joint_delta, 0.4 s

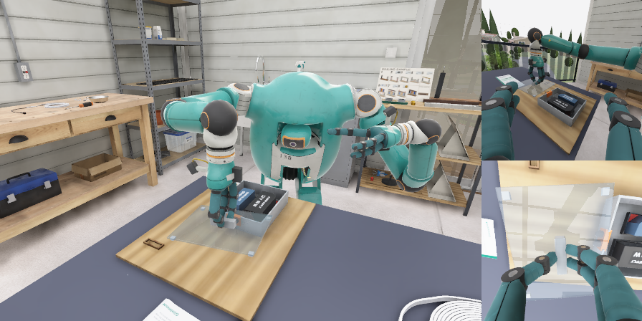R joints 103 56 -59 74 -93 99 55, 615 -218 98, 0 0 -100, -97 25 0, 9, tips 0 -14 144, 12 12 146, -12 12 146. L joints 41 36 13 132 -79 68 -114, 413 86 231, 19 -98 -7, -98 -20 5, 126, tips 0 75 145, 12 -74 147, -12 -74 147. Torso joints 386. Camera 1139 -125 454, -92 -9 -37, -9 100 0

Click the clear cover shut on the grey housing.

R470571531739551515288491t500529482i500475487m500476488 L500500500501500500500500
